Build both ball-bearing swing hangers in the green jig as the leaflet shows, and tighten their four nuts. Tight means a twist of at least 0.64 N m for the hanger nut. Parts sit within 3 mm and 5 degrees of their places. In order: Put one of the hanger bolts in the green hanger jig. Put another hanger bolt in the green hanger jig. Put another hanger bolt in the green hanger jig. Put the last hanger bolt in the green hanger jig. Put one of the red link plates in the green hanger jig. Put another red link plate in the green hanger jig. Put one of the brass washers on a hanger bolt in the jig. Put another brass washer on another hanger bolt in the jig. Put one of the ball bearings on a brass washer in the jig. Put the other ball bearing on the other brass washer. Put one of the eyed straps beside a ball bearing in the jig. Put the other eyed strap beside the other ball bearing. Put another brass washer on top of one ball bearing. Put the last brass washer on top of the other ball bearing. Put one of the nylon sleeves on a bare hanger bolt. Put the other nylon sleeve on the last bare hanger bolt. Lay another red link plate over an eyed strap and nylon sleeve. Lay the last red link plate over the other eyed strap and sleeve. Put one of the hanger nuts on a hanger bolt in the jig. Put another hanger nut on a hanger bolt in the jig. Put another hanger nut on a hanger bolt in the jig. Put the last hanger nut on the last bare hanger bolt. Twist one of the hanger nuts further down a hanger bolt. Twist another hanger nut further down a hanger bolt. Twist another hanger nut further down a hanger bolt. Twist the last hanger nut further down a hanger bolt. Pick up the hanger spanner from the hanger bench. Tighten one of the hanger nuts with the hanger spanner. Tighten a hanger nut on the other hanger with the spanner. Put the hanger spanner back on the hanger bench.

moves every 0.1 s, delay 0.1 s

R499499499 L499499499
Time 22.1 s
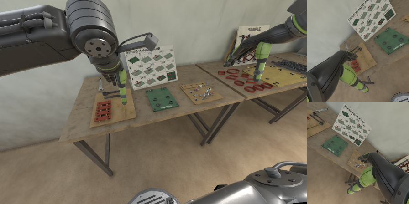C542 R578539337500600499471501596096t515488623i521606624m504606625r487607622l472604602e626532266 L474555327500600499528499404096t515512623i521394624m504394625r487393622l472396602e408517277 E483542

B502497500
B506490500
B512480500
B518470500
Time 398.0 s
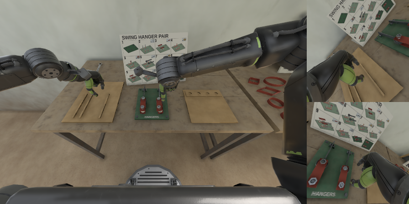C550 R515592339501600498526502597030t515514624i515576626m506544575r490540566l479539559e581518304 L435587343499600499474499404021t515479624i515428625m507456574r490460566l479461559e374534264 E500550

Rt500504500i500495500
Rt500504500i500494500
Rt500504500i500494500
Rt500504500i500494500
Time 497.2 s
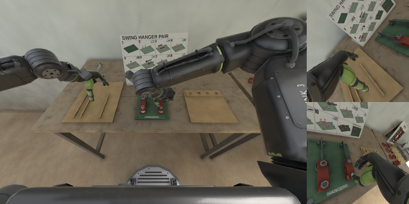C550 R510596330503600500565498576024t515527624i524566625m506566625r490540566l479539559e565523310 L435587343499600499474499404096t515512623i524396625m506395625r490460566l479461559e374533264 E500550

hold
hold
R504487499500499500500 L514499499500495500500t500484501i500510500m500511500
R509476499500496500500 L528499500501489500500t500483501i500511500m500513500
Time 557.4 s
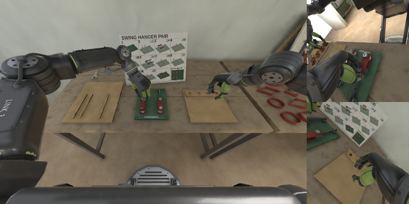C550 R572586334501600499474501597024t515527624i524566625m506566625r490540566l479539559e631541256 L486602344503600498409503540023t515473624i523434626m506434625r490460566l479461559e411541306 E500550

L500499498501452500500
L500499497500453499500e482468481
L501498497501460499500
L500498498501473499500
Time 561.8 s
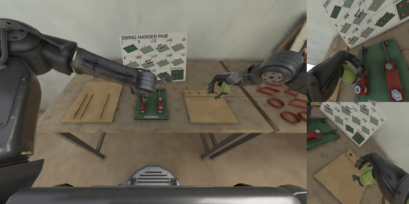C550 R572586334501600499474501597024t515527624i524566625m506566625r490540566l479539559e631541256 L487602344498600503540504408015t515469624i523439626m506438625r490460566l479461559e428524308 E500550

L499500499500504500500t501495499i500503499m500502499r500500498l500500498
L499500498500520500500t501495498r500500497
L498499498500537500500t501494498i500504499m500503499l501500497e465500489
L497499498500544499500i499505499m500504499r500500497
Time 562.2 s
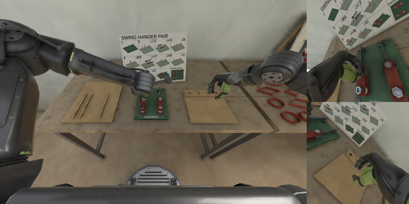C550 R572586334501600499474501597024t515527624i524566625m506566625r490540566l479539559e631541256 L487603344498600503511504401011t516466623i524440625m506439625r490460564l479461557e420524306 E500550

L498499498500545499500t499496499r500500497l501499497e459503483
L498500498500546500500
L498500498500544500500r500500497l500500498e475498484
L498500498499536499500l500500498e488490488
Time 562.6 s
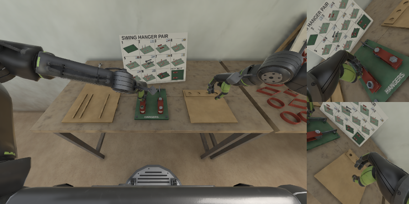C550 R572586334501600499474501597024t515527624i524566625m506566625r490540566l479539559e632541256 L487603343500600503453503412010t516466623i523441625m506440625r491460561l479460555e406524299 E500550

L498500498499527499500r499499498
L498500499500524499500
L498500499500523500500i500503499r499499499l500499499
L498500500500523500500r500499499e487526502
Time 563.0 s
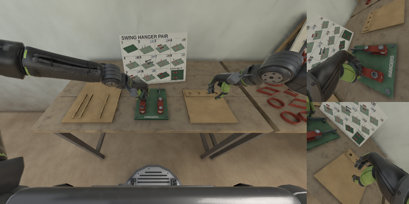C550 R572586334501600499474501597024t515527624i524566625m506566625r490540566l479539559e631541256 L487602343502600502418503442009t515465623i523442625m506440625r490459559l479460553e404522297 E500550

L498500499500525500500e482545504
L497500499500526500500t499497499i500501499r500499499e487549505
L497500500500530500500t499496499m500503499e495551507
L497501500500537500500i499502500
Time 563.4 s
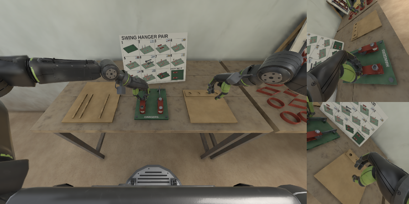C550 R572586334501600499474501597024t515527624i524566625m506566625r490540566l479539559e631541256 L487602344503600502404504472007t515464623i524443625m506441625r490458558l479459552e398542299 E500550

L497501500499543500500t499498500i499502500
L498501500499547501500t500497499
L498501501500547501500t500498499m500502499
L498501501500547500500t500499500i500501500m500501500
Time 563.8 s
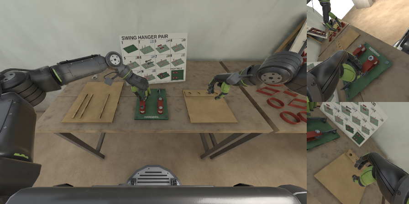C550 R572586334501600499474501597024t515527624i524566625m506566625r490540566l479539559e631541256 L486602344504600499407504536006t515463623i523443625m506441625r490458558l479459552e410552307 E500550

L499501501500547501500t500501501r500500501l500500501e549501520
L499501500500547501500i500501500r500500502l500500502e552494517
L499501500500547501500t500502501
L499501501500546502500i500500499m501500500r500501502l500501502
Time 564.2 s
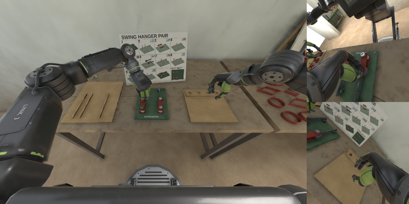C550 R572585334501600499474501597024t515527624i524566625m506566625r490540566l479539559e631541256 L486602344503600496460505591006t516463624i523443625m506440625r490458559l478459554e430551314 E500550

L499502501500547502500t499502501r500501502l501501502e551494505
L499501500501546502500t499502500r500501502l501501502e545480502
L499500500501539502500r500500502l501500502e538473499
L498500500500522502500i500501500m500499500r500500502l500500502
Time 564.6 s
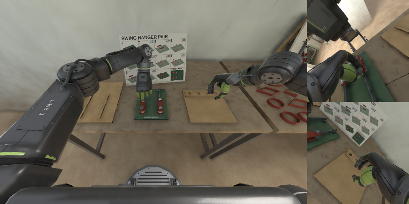C550 R572586334501600499474501597024t515527624i524566625m506566625r490540566l479539559e631541256 L487602344500600496518504598010t516466624i524441625m506440625r490459562l479460556e448544315 E500550

Lm500501500r500500502
Lt500496499m500502499r499500500
L498499499i499502500r500500498l500500499
Lt500495499m500503499l500500498
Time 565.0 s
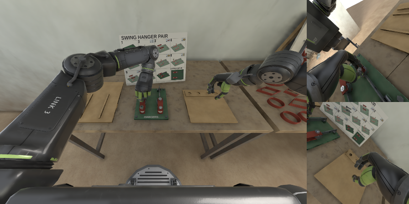C550 R572586334501600499474501597024t515527624i524566625m506566625r490540566l479539559e631540256 L487602345499600495530505595010t516466624i524442625m507440625r490459563l478460557e451543315 E500550

Lt501495498i499503499r500500497
Lt500497499i500501499r500500499
Lt500499500i501500500m500501500r500500501l500500501
Lt500503500i500498500m500498500
Lt500505500i500496500m500496500
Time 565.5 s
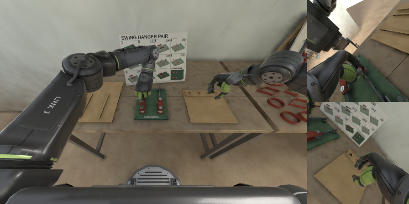C550 R572586334501600499474501597024t515527624i524566625m506566625r490540566l479539559e631541256 L486602345498600496530505595011t516466624i524441625m507439625r490459562l478460556e450543315 E500550

Lt500505500i500495500m500496500
Lt500503500m500497500
Li500496500r500500501l500500501
Lt499501500r500500502l501500502
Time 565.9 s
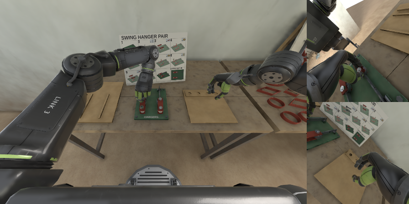C550 R572586334501600499474501597024t515527624i524566625m506566625r490540566l479539559e631541256 L486602345498600496530505595019t516470623i524436625m507435625r490459563l478460557e450543315 E500550

L499495499t499502501i500498500
L499485499r500500502e504486498
L499479498500497500500r500500502l500500501e504479497
L500483497500490500500
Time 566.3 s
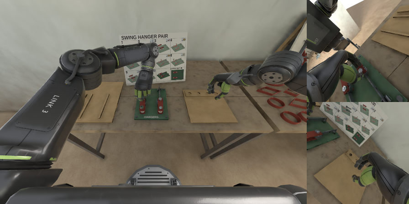C550 R572586334501600499474501597024t515527624i524566625m506566625r490540566l479539559e631541256 L486596344498600496526505596022t515472624i524435625m507435625r490459565l479461559e451538314 E500550

L499491496500481499500
L497496495500473499500
L497498494500468500500e471496499
L498499493500465500500e464498497
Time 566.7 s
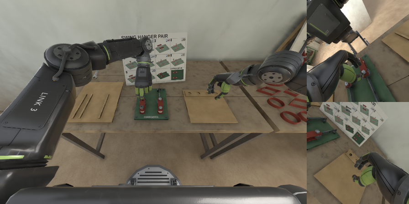C550 R572586334501600499474501597024t515527624i524566625m506566625r490540566l479539559e631541256 L486595343500600496491504599022t515472624i524435625m507435625r490459566l478461559e441536314 E500550

L499498493500464500500e459502495
L499498493500464499500e456505493
L499498493500464499500e454510490
L499498493501464499500e455508487
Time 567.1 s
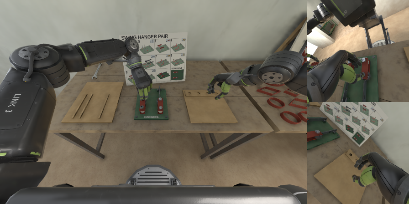C550 R572586334501600499474501597024t515527624i524566625m506566625r490540566l479539559e631541256 L486595340502600496440504580022t515472624i524435625m507435625r490459566l478461559e423538311 E500550

L499499493501463500500e459499484
L499498493500463500500e463494482
L500498492500464499500e467491481
L500499493500463499500e471486480
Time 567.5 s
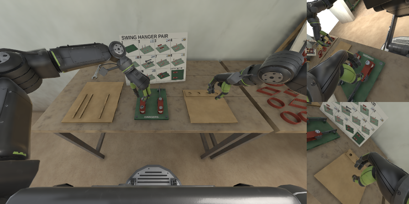C550 R572586334501600499474501597024t515527624i524566625m506566625r490540566l479539559e631541256 L487595338503600499405503530022t515472624i524435625m507435625r490459566l478461559e406536303 E500550

L499499493500464499500e477481480
L499499493501464500500e484474480
L500499494501464500500e494466482
L502498494500465499500e507455484
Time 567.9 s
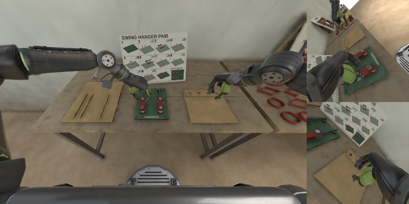C550 R572586334501600499474501597024t515527624i524566625m506566625r490540566l479539559e632541256 L487595336503600501403503476022t515472624i524435625m507435625r490459566l478461559e400524295 E500550

L502498494500468499500
L501499495500476500500
L500499497500483500500e531460490
L499500498500487500500e527471492
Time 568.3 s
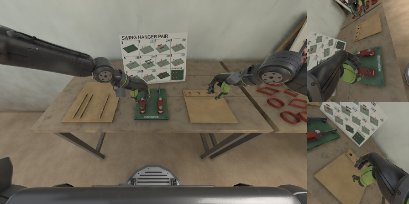C550 R572586334501600499474501597024t515527624i524566625m506566625r490540566l479539559e631541256 L486595334502600502416503446022t515472624i524435625m507435625r490459566l478461559e410504290 E500550

L498500498500488500500e519482494
L498499497500488500500e506493497
L499499497500487500500
L500499497500480500500e481522508
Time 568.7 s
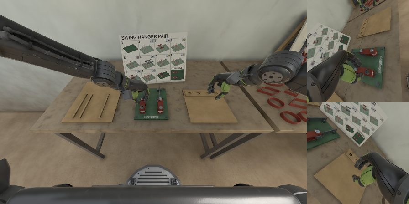C550 R572586334501600499474501597024t515527624i524566625m506566625r490540566l479539559e631541256 L486595333501600503426503433022t515472624i524435625m507435625r490459566l478461559e414500288 E500550

L500500497500471500500e479532514
L499499497501465499500e491528517
L499498496501464499500
L500498495501464500500
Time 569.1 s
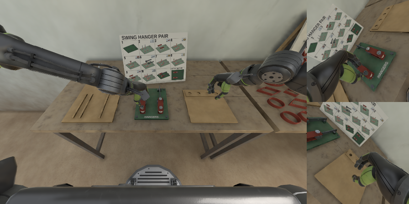C550 R572586334501600499474501597024t515527624i524566625m506566625r490540566l479539559e632541256 L487595332501600504465504406022t515472624i524435625m507435625r490459566l478461559e411510294 E500550

L501499495501463501500
L500500495500464501500e540492512
L499500495500465500500e539493510
L499500496500470500500e533495507
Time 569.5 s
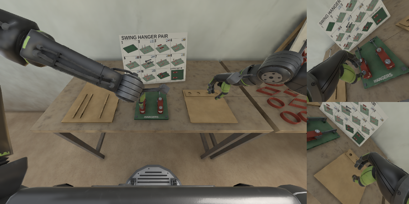C550 R572586334501600499474501597024t515527624i524566625m506566625r490540566l479539559e631541256 L487595330498600505518505402022t515472624i524435625m507435625r490459566l478461559e425508300 E500550

L499500496499476500500
L499504497499483500500e517507508
L499511498500491500500e508516512
L499510499500496500500e503516510
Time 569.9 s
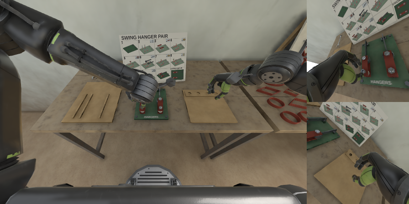C550 R572586334501600499474501597024t515527624i524566625m506566625r490540566l479539559e631541256 L487597329497600504544504410022t515472624i524435625m507435625r490459566l478461559e432511303 E500550

Le501508504
L499500499
hold
hold
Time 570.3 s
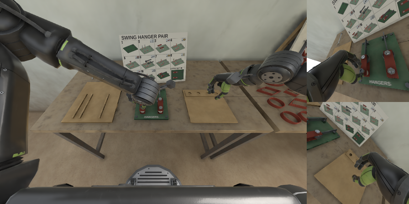C550 R572586334501600499474501597024t515527624i524566625m506566625r490540566l479539559e631541256 L487598329497600503545504411022t515472624i524435625m507435625r490459566l478461559e432512304 E500550

L499499499
L499500499
L500503499e501506504
L500506498e500511506
L500507498e499513506
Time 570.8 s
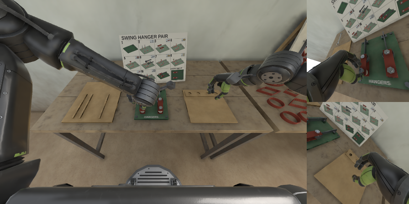C550 R572586334501600499474501597024t515527624i524566625m506566625r490540566l479539559e631541256 L487600329497600503545504411022t515472624i524435625m507435625r490459566l478461559e432515306 E500550

L500507498t500494500i500504500m500505500e499512505
L500503499e500507503
Li500504500
Lt500499500i500499500m500501500
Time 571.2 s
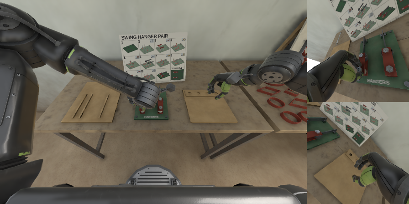C550 R572585334501600499474501597024t515527624i524566625m506566625r490540566l479539559e631541256 L487602329497600503545504411014t515468625i524438625m507438626r490459566l478461559e432518307 E500550

Lt500495499i500501500m500502499r500500499l501500499
Lt500496499r500500497l501500498
L499499499500506500500t500495499m500503499
L499499499500523500500i499502500m500504499r500500497l500500497
L498499499500539500500t500495499r500500497e462498489
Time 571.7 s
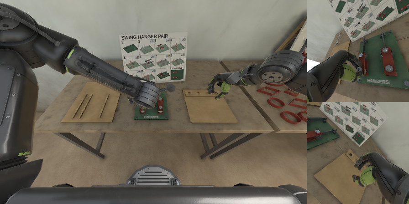C550 R572586334501600499474501597024t515527624i524566625m506566625r490540566l479539559e631541256 L487602329498600503537504407013t515466625i524439625m507438625r490459563l479460557e428518306 E500550

L497499498500546499500t500494498i499503499l500500498
L497499497500547499500t499493498m499504499r500499498l500499498e452503481
L498499498500547500500t499492497m499505498r500499498l500499498
L499499498500546500500i500504499r500499497l500499498e466500479
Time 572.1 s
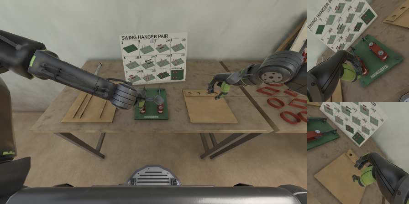C550 R572586334501600499474501597024t515527624i524566625m506566625r490540566l479539559e632541256 L487602329500600503470503405011t516466624i523439625m506439626r490459560l479460554e409519298 E500550

L498500499500541499500t499491498m500506498l500499498
L498500498499537499500t499492498r499499498l500499498e495483486
L499499498499531500500t498492498r499499498l500499498
L499499499500522500500
